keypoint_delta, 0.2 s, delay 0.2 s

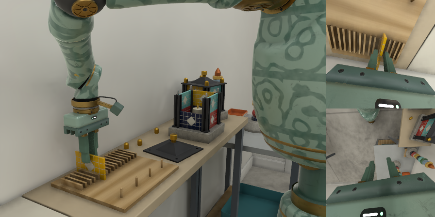R 499 7 1184, -1 100 1, -94 -1 33, 34. L -189 314 727, 1 100 0, -50 0 -87, 18. Base. Camera 379, 0 25 97, 100 0 0

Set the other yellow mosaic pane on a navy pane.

R500500500 L500500500509500516491500485 B500500500
